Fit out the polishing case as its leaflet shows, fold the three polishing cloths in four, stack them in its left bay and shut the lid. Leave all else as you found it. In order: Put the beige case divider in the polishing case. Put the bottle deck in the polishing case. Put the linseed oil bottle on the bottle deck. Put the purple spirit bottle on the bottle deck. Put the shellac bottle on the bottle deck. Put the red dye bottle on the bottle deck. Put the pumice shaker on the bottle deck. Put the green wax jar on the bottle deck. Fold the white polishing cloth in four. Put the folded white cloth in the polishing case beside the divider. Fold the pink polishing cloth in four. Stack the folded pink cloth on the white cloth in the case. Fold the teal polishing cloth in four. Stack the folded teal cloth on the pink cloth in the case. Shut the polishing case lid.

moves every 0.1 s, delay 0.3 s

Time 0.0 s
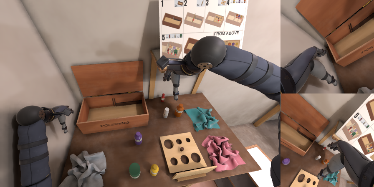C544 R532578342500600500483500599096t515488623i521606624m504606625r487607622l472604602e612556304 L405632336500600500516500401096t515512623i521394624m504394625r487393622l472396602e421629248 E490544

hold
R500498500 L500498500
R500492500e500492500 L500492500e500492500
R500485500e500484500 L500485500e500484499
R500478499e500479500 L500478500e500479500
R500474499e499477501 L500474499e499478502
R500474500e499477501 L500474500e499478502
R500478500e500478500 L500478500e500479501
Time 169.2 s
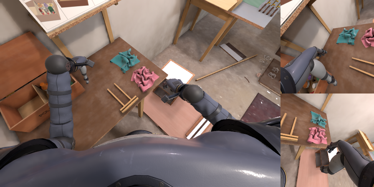C566 R540650319500600499473501596057t515511625i523583626m507583625r490540566l479539560e606612239 L430631340500600499510499400096t515512623i521394624m504394625r487393622l472396602e423625247 E494566

B505500529
R499501504 L498502503 B509500541
R498502507 B512501552
R498501504 B514501561
L498499498500499500500 B515501568
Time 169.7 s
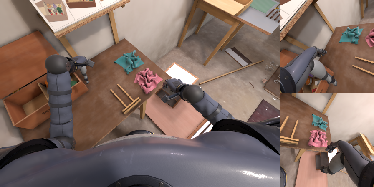C565 R540649321500600501473499596057t515511625i523583626m507583625r490540566l479539560e606612244 L429630342500600500510501400096t515512623i521394624m504394625r487393622l472396602e422625252 E494566

R499499497500499500500 B516501572
B517501576
R500500501 B518501578
B518501578
B517501575
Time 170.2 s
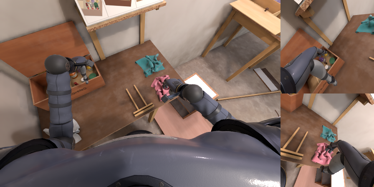C565 R540649321500600500472500596057t515511625i523583626m507583625r490540566l479539560e606612244 L429630341500600500511500401096t515512623i521394624m504394625r487393622l472396602e422625252 E494566

B515501569
B514501562
B512501553
B510501543
L502500501 B507501531
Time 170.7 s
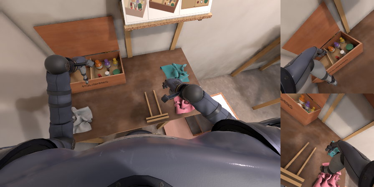C566 R540649320500600500472500596057t515511625i523583626m507583625r490540566l479539560e607612243 L429630341500600500511500401096t515512623i521394624m504394625r487393622l472396602e423625251 E494566

R501500499 B504500519
R501500498500501500500
L501499499500501500500
R501499499
L500500500500500500500
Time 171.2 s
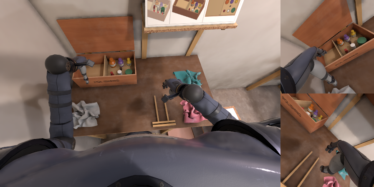C566 R540649320500600500473500596057t515511625i523583626m507583625r490540566l479539560e606612243 L429631341500600500511500401096t515512623i521394624m504394625r487393622l472396602e423625251 E494566

hold
hold
R500500500
hold
L501500500
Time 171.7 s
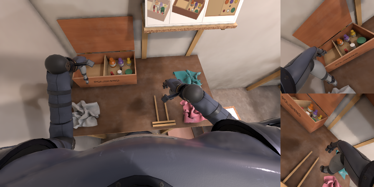C566 R540649320500600500473500596057t515511625i523583626m507583625r490540566l479539560e606612243 L429630341500600500510500401096t515512623i521394624m504394625r487393622l472396602e423625251 E494566

hold
L500500500
hold
hold
hold
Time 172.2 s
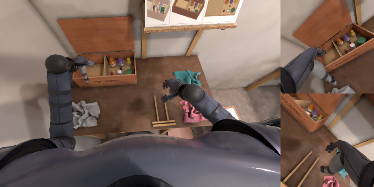C566 R540649320500600500473500596057t515511625i523583626m507583625r490540566l479539560e606612243 L430630341500600500510500401096t515512623i521394624m504394625r487393622l472396602e423625251 E494566

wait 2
Lr500502500
Li501500500m501500500r500520501l501508504
Li502500500m502500500r501551487l503537506
Li502500500r502562457l507561486
Lr502540448l506552460
Lr502514464l504525456
Lr501501485l500503475
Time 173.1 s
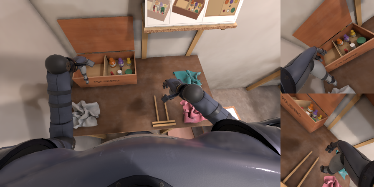C566 R540649320500600500473500596057t515511625i523583626m507583625r490540566l479539560e606612243 L430630341500600500510500401096t515512623i523395624m506394625r488447606l475437607e423625251 E494566

Lr500500495l501500492
L499501499t500496501i500507501m500504500r500499497l500500495
L499504495500499500500t500488501i500515501m500512500l500500496
L498509489500497500500i501514501m500512500r500500499
L497514481500495500500t500487500i501511500m500512500
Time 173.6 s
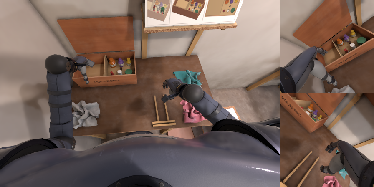C566 R540649320500600500473500596057t515511625i523583626m507583625r490540566l479539560e606612243 L429631341500600500510500401096t515511623i523397625m506395625r490460567l479461562e422625251 E494566

L495518475500493500500t500488500i500511500m500512500
L495520473500493500500t500487500i500511500m500512500
L495521473500493500500t500487500i500511500m500512500
L495521474500493500500t500489500i500505500m500512500
L495521474500493500500t500492500i500506500m501505500
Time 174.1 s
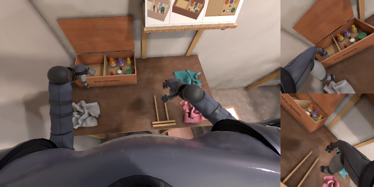C566 R540649320500600500473500596057t515511625i523583626m507583625r490540566l479539560e606612243 L428638331500600500520500402059t515491624i524418626m506415625r490460566l478461560e425627237 E494566

L496521474500493500500t500498500m501505500e497494464
L496521473500493500500t500498500e492492464
L495521473500493500500t500491499i499505499m500506499r500500499l501500499e500492466
L495522474500493500500t500498500i500501500m500501500r500499500l501500500
L497523476500493500500t500501500i500499500r500500501
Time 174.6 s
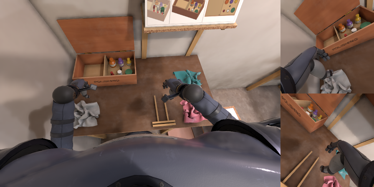C566 R540649320500600500473500596057t515511625i523583626m507583625r490540566l479539560e606612243 L425650317500600500532500405038t515480624i524427626m507427625r490460566l478461560e425625217 E494566

L497524477500493501500r500500501e505490473
L497525478500493501500e497489475
L497527478500494500500
L498528479499494500500e507492481
L498527480499493500500e501491484
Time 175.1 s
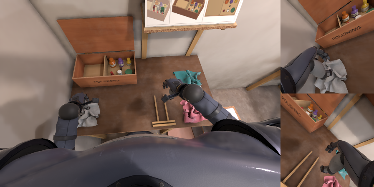C566 R540649320500600500473500596057t515511625i523583626m507583625r490540566l479539560e606612243 L423662304500600500544501410036t515479624i524428625m507428625r490460566l479461560e428620201 E494566

L499527480500493500500e503492485
L499527480500493500500e503492486
L499524482500494500500e499493489
L498520485500495500500e501495492
L499515489500496500500
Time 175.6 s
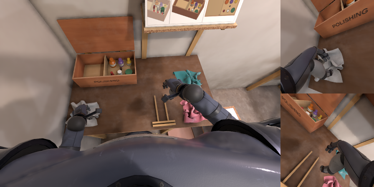C566 R540649320500600500473500596057t515511625i523583626m507583625r490540566l479539560e606612243 L422677293500600500555500417036t515479624i524428625m507428625r490460566l479461560e430616193 E494566

L500510492
L500505496500499500500
hold
L499500500
hold
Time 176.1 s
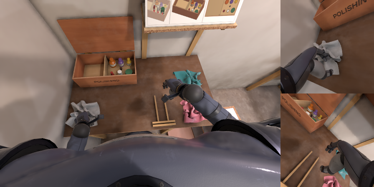C566 R540649320500600500473500596057t515511625i523583626m507583625r490540566l479539560e606612243 L422684287500600500560500420036t515479624i524428625m507428625r490460566l479461560e432614190 E494566

hold
hold
L500502500e497500501
L500505500e493500501
L500507500501500501500e492500502
L500509500e494501502
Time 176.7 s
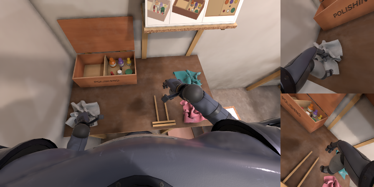C566 R540649320500600500473500596057t515511625i523583626m507583625r490540566l479539560e606612243 L421684287500600500560500420036t515479624i524428625m507428625r490460566l479461560e432614190 E494566

L500510501e498501503
L500510501e501502503
L500509500501500501500e503501501
L500508499e503501500
L500506500
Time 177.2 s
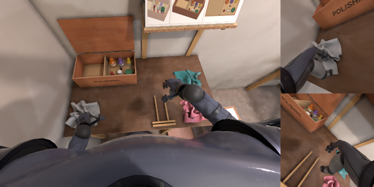C566 R540649320500600500473500596057t515511625i523583626m507583625r490540566l479539560e606612243 L421689288499600501560501420036t515479624i524428625m507428625r490460566l479461560e430615191 E494566

L500504500
hold
hold
hold
Lt501495501i500505500m500505500
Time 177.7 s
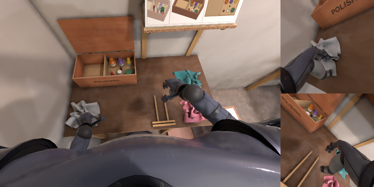C566 R540649320500600500473500596057t515511625i523583626m507583625r490540566l479539560e606612243 L421691288499600502560502420036t515479624i524428625m507428625r490460566l479461560e430615192 E494566

hold
L499504499i500505500m500505500
Lt501493500i500505500m500505500
Lt501493499i500505500m500505500
Lt501492499i500506500m500505500
Lt501492499i500506500m500505500
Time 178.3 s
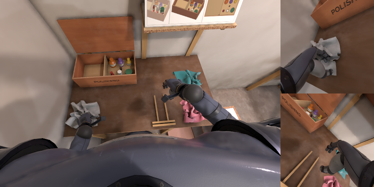C566 R540649320500600500473500596057t515511625i523583626m507583625r490540566l479539560e606612244 L421691288499600502560502420028t514477625i524434626m507434625r490460566l479461560e429615192 E494566

Li500506500m500505500
Lt501493500i500506500m500506500
Lt501493500i500506500m500506500
Lt501492500i500506500m500506500
Lt501490499i500507499m500506500
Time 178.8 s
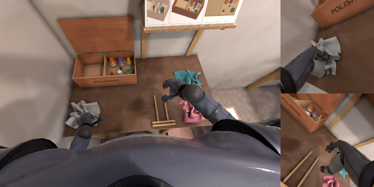C566 R540649320500600500473500596057t515511625i523583626m507583625r490540566l479539560e606612243 L421691288499600501560502420016t514473625i524443626m507443626r490460566l479461560e429615192 E494566

Lt501489499i500507499m500506500
Lt501489499m500505500
Lt501490499
L498505500t501488499
Lt502483495i498504498m499506496r500500499
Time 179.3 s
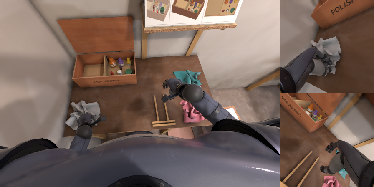C566 R540649320500600500473500596057t515511625i523583626m507583625r490540566l479539560e606612244 L421691288499600502560502420001t514468626i524453625m507451626r490460566l479461560e429615192 E494566

Lt504465485i495512494m497514491r500500497l500500498
Lt507452472i492519489m496521485l500500497
Lt508448469i492519489m496522484r500500497
Lr500500497l501499497
Lr500500497
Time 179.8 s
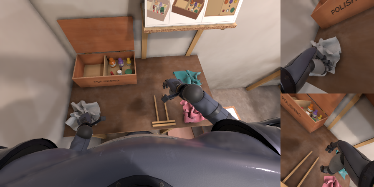C566 R540649320500600500473500596057t515511625i523583626m507583625r490540566l479539560e606612243 L421691288499600502560502420000t513465626i524456624m507453625r490460564l479461558e430615192 E494566

Lt509451470r500500497l501499498
Lr500500497l500500498
Ll500500498
L499501500r500499497l500500498
L500496500500501500500l500499498
L504488501499502499500
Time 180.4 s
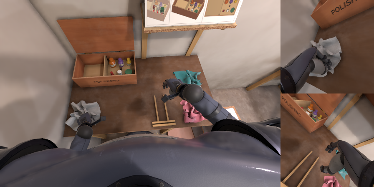C566 R540649320500600500473500596057t515511625i523583626m507583625r490540566l479539560e606612243 L421691288499600502560502420000t513464625i523455624m506452625r490460559l479460553e430615192 E494566

L511481503498504499500r499499499
L517482505499505499500l500499499
L522488506500506500500r499499499
L526493506500506500500r500498499
L527495507500506500500
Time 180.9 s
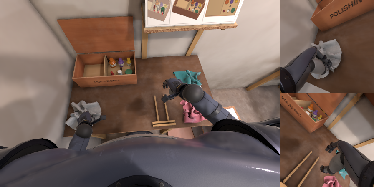C566 R540649320500600500473500596057t515511625i523583626m507583625r490540566l479539560e606612243 L426685289500600500556500417000t513464625i523455624m506452625r490459557l479459551e429615191 E494566

L527496507500506500500
L527496507500506499500e502505507
L527496506500506500500e493505510
L526497506500506500500e493505511
L526497507500505499500e501505510
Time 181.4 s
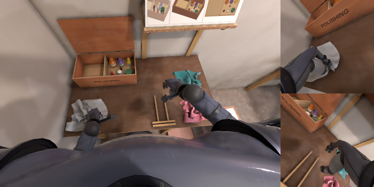C566 R540649320500600500473500596057t515511625i523583626m507583625r490540566l479539560e606612243 L440682293500600500546500411000t513464625i523455624m506452625r490457556l478458551e432617194 E494566

L527496506500506499500e503506510
L528497506500506500500e498506513
L527499506500506500500e498507515
L526501507500506500500e504507514
L526503508500506500500e506507514
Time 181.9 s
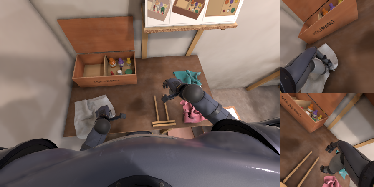C566 R540649320500600500473500596057t515511625i523583626m507583625r490540566l479539560e606612243 L454680296500600500537500407000t513464625i523455624m506452625r490457556l478458551e431620199 E494566

L527504508500505499500e501507518
L527505508500505499500e496507522
L526505508500506500500e495507523
L526505508500506500500e500507521
L526505507500505500500e504507520
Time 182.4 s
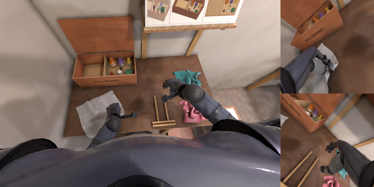C566 R540649320500600500473500596057t515511625i523583626m507583625r490540566l479539560e606612243 L469682300500600500527500404000t513464625i523455624m506452625r490457556l478458551e432624208 E494566

L526505507500505499500e503506522
L526505508500506499500e504505522
L526505508500506500500e509504518
L526505507500505500500e514504515
L526506507500505500500
